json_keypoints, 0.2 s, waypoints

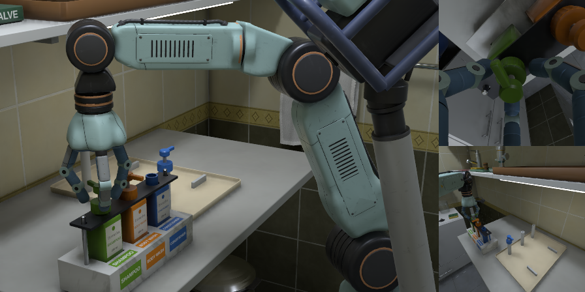R 450 104 1015, 0 0 -100, -99 13 0, 40, tips 0 -28 147, 25 14 147, -24 14 146. Base. Camera 207 1044 1428, 5 -95 -32, -100 -5 0
{"arm": {"points": [450.6, 104.5, 1135.4, 480.0, 100.1, 1015.3, 420.1, 108.0, 1015.5], "thumb": [0.0, -28.3, 146.5], "index": [24.6, 14.1, 146.8], "middle": [-24.2, 14.1, 146.0]}, "base": [0.0, 0.0, 0.000]}

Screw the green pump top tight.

{"arm": {"points": [450.5, 104.5, 1130.4, 479.9, 100.2, 1010.3, 420.2, 107.9, 1010.5], "thumb": [0.0, -27.4, 146.5], "index": [24.1, 14.3, 146.2], "middle": [-24.4, 14.3, 146.1]}, "base": [-0.1, 0.4, 0.000]}
